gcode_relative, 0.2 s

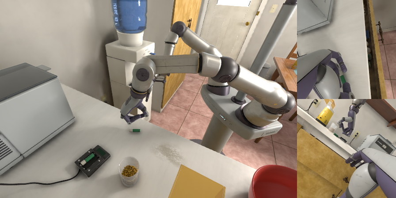R 579 -162 121, 36 38 -85, 59 62 52, 106, tips 17 -12 136, 28 115 137, 5 116 138, -18 116 134. L 664 111 231, -38 11 -92, -91 14 39, 9, tips 17 -30 113, 25 -73 114, 5 -36 98, -11 -31 88. Camera 747 550 700, -22 -76 -61, -97 25 3

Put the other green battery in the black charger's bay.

T2 G91 G1 X1.1 Y2.4 Z-2.4 A-2.3 B-0.2 C-7.6 S9.1
